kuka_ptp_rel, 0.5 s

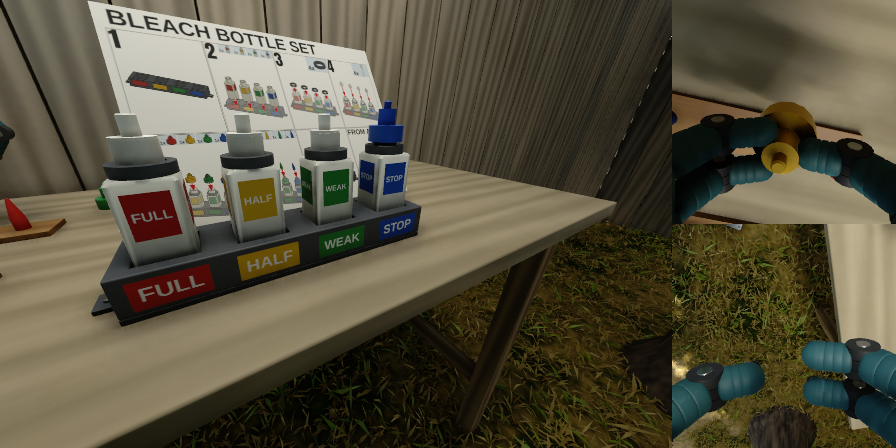R joints 106 91 -40 125 122 -109 49, 358 -260 254, 0 1 -100, 94 34 1, 20, tips 0 -19 129, 12 18 131, -12 18 131. L joints 116 100 -99 94 -77 78 -34, 489 481 83, 2 3 -100, 63 -78 -2, 10, tips 0 15 129, 12 -12 131, -12 -13 131. Torso joints 389. Base. Head 0 25. Camera 188 0 147, 91 0 -42, 0 -100 0

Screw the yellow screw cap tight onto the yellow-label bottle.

L: PTP_REL {A1 4.87, A2 -1.62, A3 5.71, A4 15.88, A5 1.69, A6 5.18, A7 59.84}
L: GRIP(0.0)
